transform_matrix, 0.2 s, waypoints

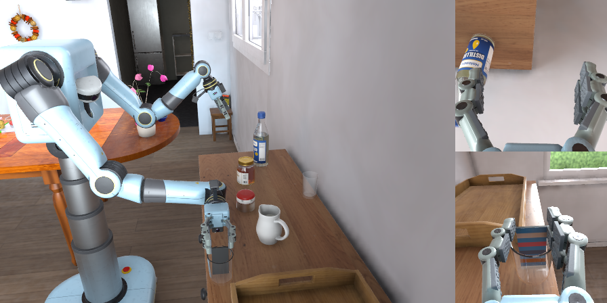R 505 -530 101, -2 -100 -3, -100 2 1, 40. L 608 241 190, 43 0 -90, 0 100 0, 104. Camera 470 -1180 630, 9 91 -40, 99 -11 -3
right matrix: 0.008 -1.000 -0.022 0.505 -0.031 0.022 -0.999 -0.530 0.999 0.009 -0.031 0.101; gripper: 0.040
left matrix: -0.905 -0.001 0.426 0.608 -0.001 1.000 0.001 0.241 -0.426 0.000 -0.905 0.190; gripper: 0.104

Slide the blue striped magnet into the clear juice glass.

right matrix: 0.007 -1.000 -0.026 0.505 -0.033 0.025 -0.999 -0.530 0.999 0.008 -0.032 0.100; gripper: 0.051
left matrix: -0.905 -0.001 0.426 0.608 -0.001 1.000 0.001 0.241 -0.426 0.001 -0.905 0.190
